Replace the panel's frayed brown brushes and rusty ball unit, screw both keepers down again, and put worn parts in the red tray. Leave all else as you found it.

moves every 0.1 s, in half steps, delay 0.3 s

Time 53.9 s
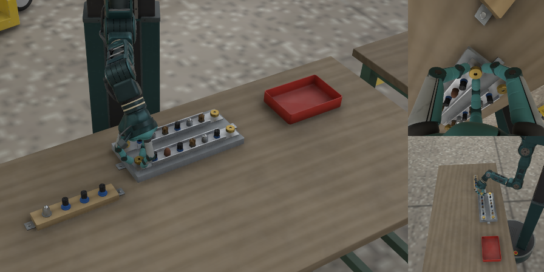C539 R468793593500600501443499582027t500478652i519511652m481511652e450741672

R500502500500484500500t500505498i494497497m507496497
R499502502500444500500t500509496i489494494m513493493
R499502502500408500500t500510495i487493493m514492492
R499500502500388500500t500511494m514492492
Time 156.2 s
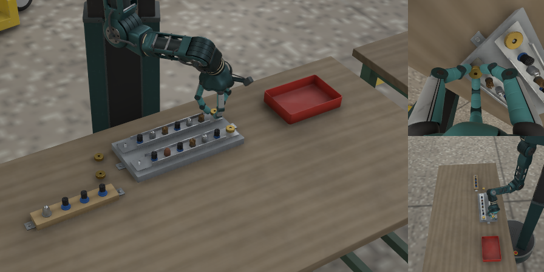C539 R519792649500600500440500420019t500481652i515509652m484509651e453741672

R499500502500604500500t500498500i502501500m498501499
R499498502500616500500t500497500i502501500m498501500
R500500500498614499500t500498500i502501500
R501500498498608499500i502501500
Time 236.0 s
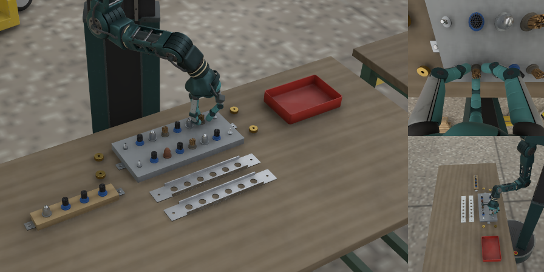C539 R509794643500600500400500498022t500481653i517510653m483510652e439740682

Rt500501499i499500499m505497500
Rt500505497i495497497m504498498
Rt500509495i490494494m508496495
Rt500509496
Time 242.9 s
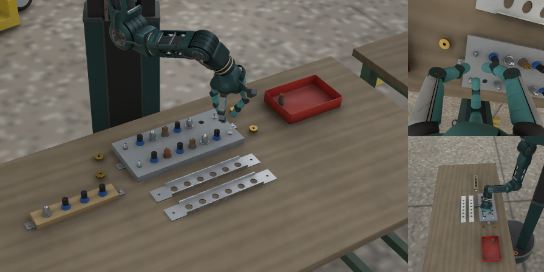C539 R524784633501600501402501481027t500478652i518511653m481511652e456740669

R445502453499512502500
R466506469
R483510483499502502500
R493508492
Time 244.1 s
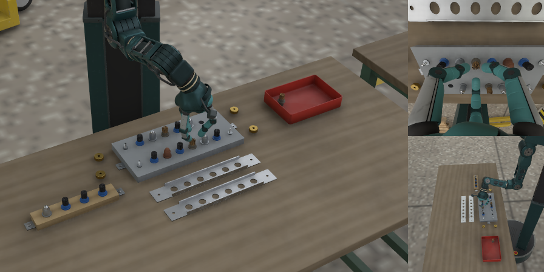C539 R503786615500600500400500498027t500478652i518511653m481511652e452741670

R500524500
R500516500
hold
R500502500
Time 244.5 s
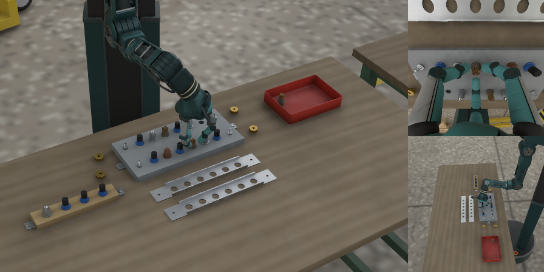C539 R503792614500600500400500498027t500478652i518511653m481511652e452741671

hold
Rt500505500i494497499m504498500
R500502500
Rt500505500m504498500
Rt500505500i496497500m504497500
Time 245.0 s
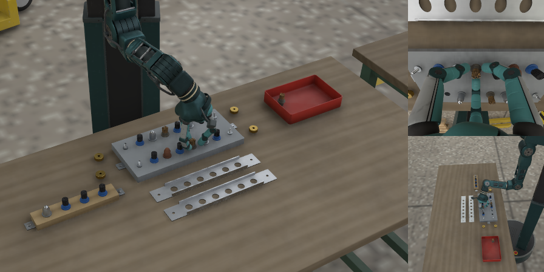C539 R503794614500600500400500498027t500478652i518511653m481511652e452741671

Rt500505500i496498500m504497500
Rt500505500i496498500m504497500
Rt500502499i498499499m502499499
Rt500505497i494496496m506496496
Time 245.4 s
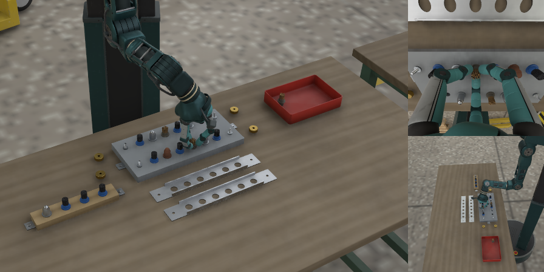C539 R503794614500600500400500498014t500485653i513507653m486508653e452741671

Rt500508496i490494494m510494494
Rt500509495i489493493m511493493
Rt500506497i493496496m507496496
hold
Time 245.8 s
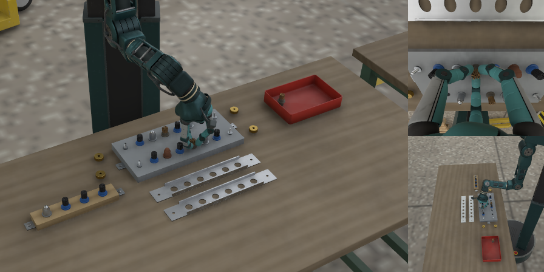C539 R503794614500600500400500498012t500486653i512507652m487508652e452741671

hold
hold
R500492500
R500482500
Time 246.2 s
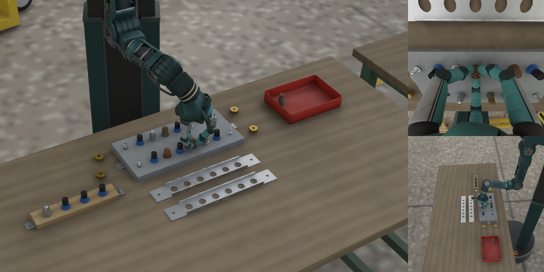C539 R503794614500600500400500498011t500486652i511507652m487508652e452741671

R500468500
R502458501
R506454505500498500500
R514456511502496501500
R534468528502494501500
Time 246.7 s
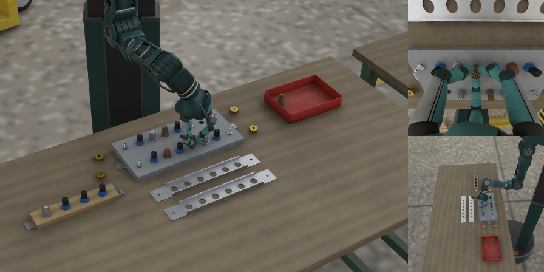C539 R503790614500600500400500498011t500486652i511507652m487508652e452741671

R554482544500490500500
R569492558500488500500
R578498566500486500500
R581500568500484500500
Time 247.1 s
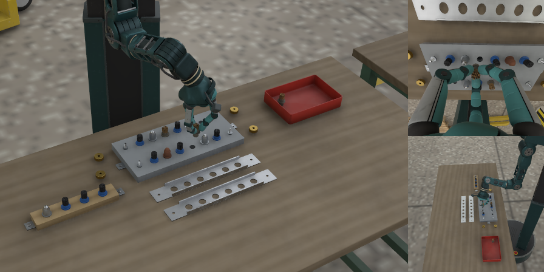C539 R507782617500600500400500495011t500486652i511507652m487508652e453740669

R581500568501484498500t500507497i492495496m508495496
R581500568501484498500i491494495m510495495
R581500568501484498500t500508496i489494494m511494494
R582500567501482498500
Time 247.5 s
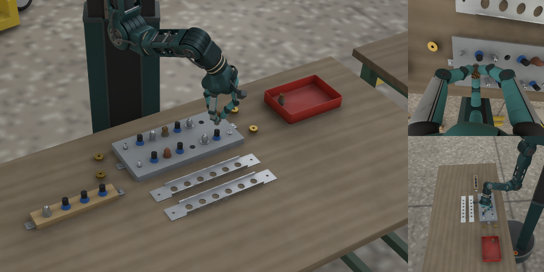C539 R522781630499600500401499485011t500486652i511507652m487508652e456740669

R582500567501482498500
R581498568501482498500
R581498568501484498500
R581498568501484498500
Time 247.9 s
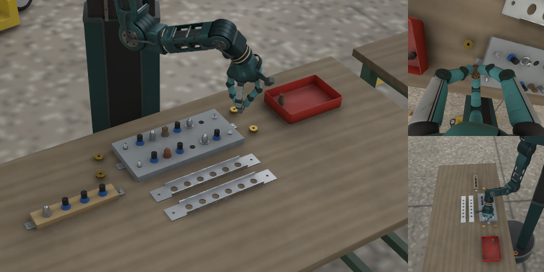C539 R539781645499600500404499473011t500486652i511506652m487507652e465739667

R581500568501484498500
R580500567501484498500
R578500566501484498500
R573500559500488497500
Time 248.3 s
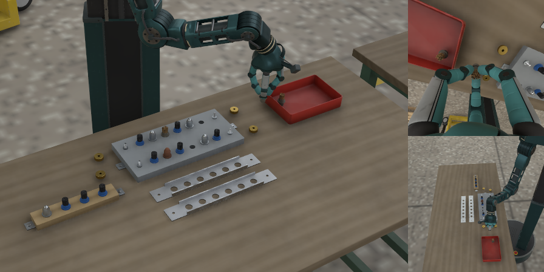C539 R557781659499600500408500461011t500486652i511506652m487507652e478736667

R562502550500490497500
R541506536
R524510522500496500500
Rt500507497i491495496m509495496
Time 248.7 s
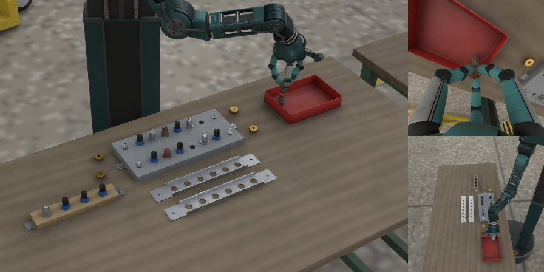C539 R573781673500600500412500452011t500486652i511506652m487507652e492729670

R503502503t500506497i493496496m507496496
R498502499501500498500
hold
hold
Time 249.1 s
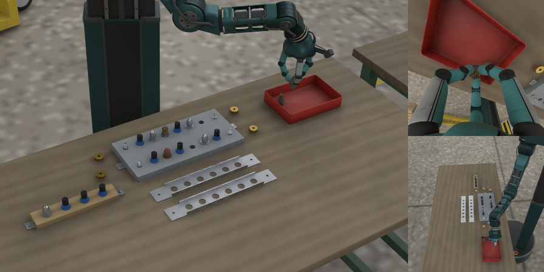C539 R580782678500600500414499449011t500486652i511506652m487507652e499725672

R503514500
R504532501
R504544501
R502548501
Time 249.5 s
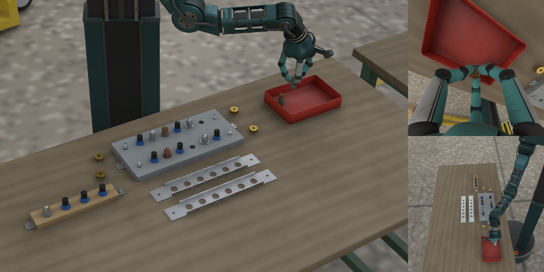C539 R579783678500600500414500449011t500486652i511507652m487508652e498726672

R500538500
R500524500t500504498i495497498m505497498
R500512500t500501499i498499499m502499499
R500504500t500499500i501500500m499500500
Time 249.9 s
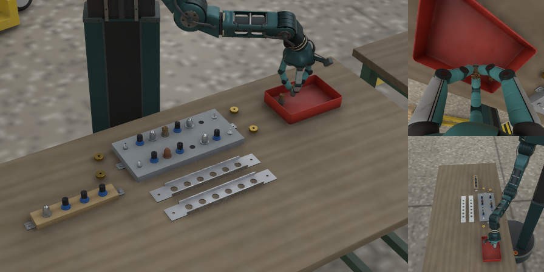C539 R580791678500600500414500449011t500486652i511507652m487508652e500725672

Rt500499500i501501500m499501500
R500500500t500498500i502501500m498501500
Rt500498500i502501500m498501500
Rt500496500i503502500m497502500
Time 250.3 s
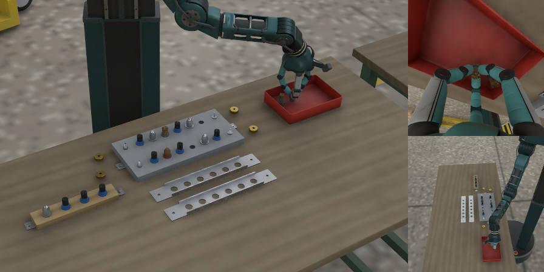C539 R580795678500600500414500449013t500485652i512507652m486508652e500724672

Ri504502500
Rt500497500
hold
hold
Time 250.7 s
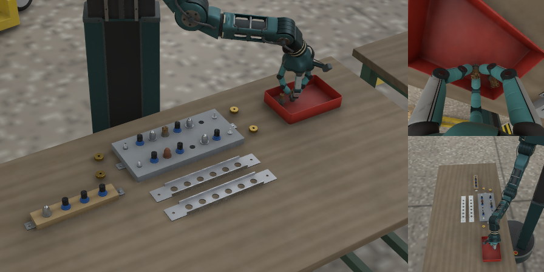C539 R580795678500600500414500449018t500482652i514508652m484509652e500724672

hold
R500482500t500499500i502501500m499501500
R497464497500502500500
R482454491500504500500t500499500
R464454481500506500500
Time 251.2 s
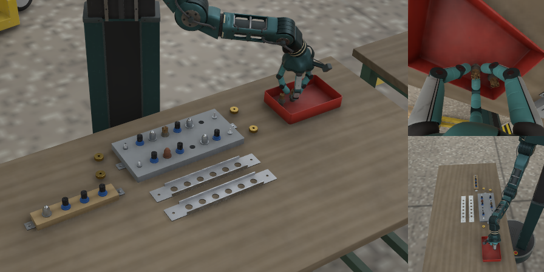C539 R580795678500600500414500449024t500479652i517510652m482510652e500724672

R438468468500510500500
R417486456499512502500
R402498449500514503500
R401500448502514501500
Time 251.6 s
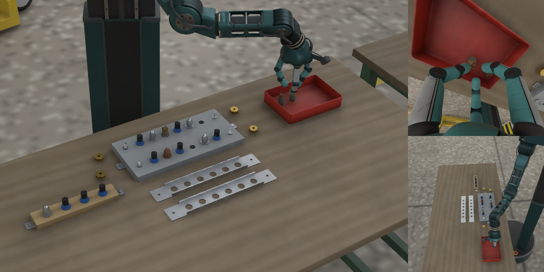C539 R577786676501600500413501451027t500479652i519511652m481511652e495728671

R401502448500514500500
R401502448499516502500
R399500447499516502500
R402500446499516502500
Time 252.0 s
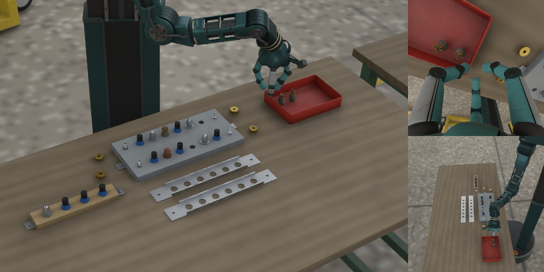C539 R558784667501600501409501460027t500478652i519511652m481511652e477736670

R402502446499516502500
R402502446500518503500
R401502448500516503500
R401500448499516502500
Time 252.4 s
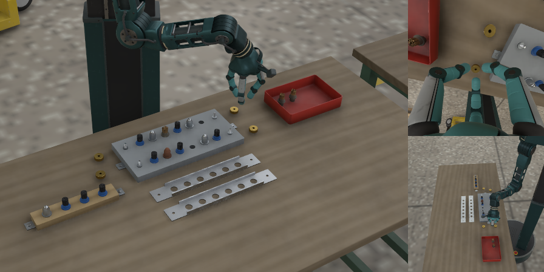C539 R537784655501600500405501470027t500478652i519511652m481511652e458740671

R401500448499516502500
R402500446499516502500
R402502446499514502500
R404502448499512502500
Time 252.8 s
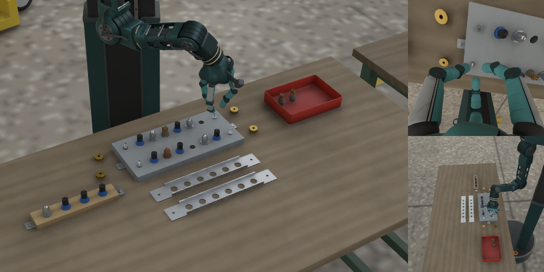C539 R516784644501600501402501482027t500478652i519511652m481511652e445740677

R414502454499510502500
R430502459499508502500
R453506472500506503500
R473510483
